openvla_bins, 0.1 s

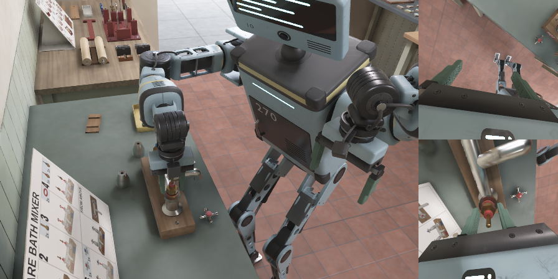R -103 131 989, -5 79 62, 96 -13 23, 40. L 267 83 741, -5 79 62, -62 -51 60, 110. Base. Camera 850, 5 -79 -62

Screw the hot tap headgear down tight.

128 128 128 129 95 104 93 128 128 128 128 128 128 255 128 128 128
